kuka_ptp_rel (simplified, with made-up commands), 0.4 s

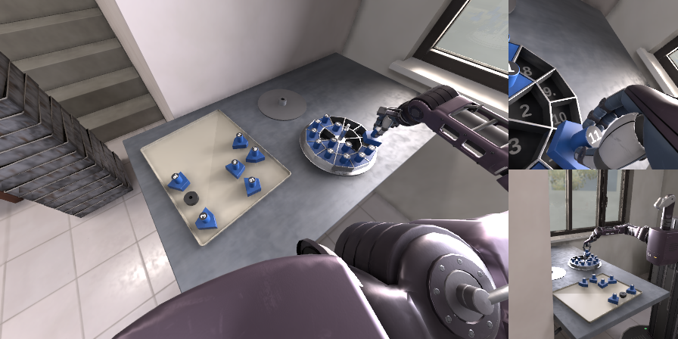R joints 109 104 -112 100 59 -59 47, 366 -567 93, 0 0 -100, 75 -67 0, 19, tips 13 24 105, 20 55 105, 6 55 105, -9 35 50, -18 34 45. Torso joints 624. Base. Head -20 57. Camera 115 -28 512, 51 -18 -84, -34 -94 0

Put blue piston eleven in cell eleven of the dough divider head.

PTP_REL {A1 -0.45, A2 0.03, A3 -0.82, A4 -0.05, A5 -0.46, A6 1.13, A7 0.65}
GRIP(3.5)
